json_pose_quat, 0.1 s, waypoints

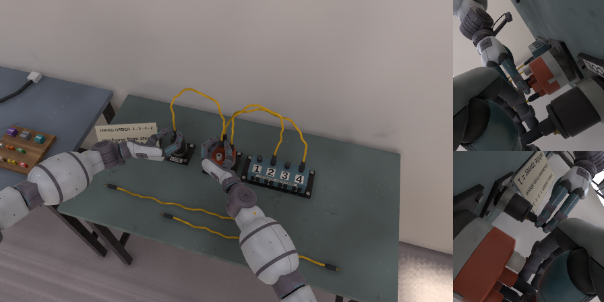R 816 64 144, 100 6 0, -6 100 0, 14, tips 19 42 152, 33 77 155, 9 77 154. L 816 253 138, 93 -35 0, 35 93 0, 22, tips 21 -37 154, 34 -79 155, 10 -79 155. Camera 143 -172 1149, 53 17 -83, 29 -96 -2
{"right": {"position": [0.816, 0.064, 0.144], "rotation": [0.708, -0.023, 0.705, 0.022], "gripper": 0.014, "thumb": [0.019, 0.042, 0.152], "index": [0.033, 0.077, 0.155], "middle": [0.009, 0.077, 0.154]}, "left": {"position": [0.816, 0.253, 0.138], "rotation": [0.696, 0.126, 0.695, -0.129], "gripper": 0.022, "thumb": [0.021, -0.037, 0.154], "index": [0.034, -0.079, 0.155], "middle": [0.010, -0.079, 0.155]}}

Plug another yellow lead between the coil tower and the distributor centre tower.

{"right": {"position": [0.814, 0.063, 0.141], "rotation": [0.706, -0.024, 0.707, 0.021], "gripper": 0.017, "thumb": [0.023, 0.037, 0.154], "index": [0.033, 0.075, 0.154], "middle": [0.008, 0.076, 0.154]}, "left": {"position": [0.813, 0.253, 0.137], "rotation": [0.695, 0.126, 0.696, -0.128], "gripper": 0.021, "thumb": [0.021, -0.037, 0.153], "index": [0.034, -0.078, 0.155], "middle": [0.009, -0.078, 0.154]}}
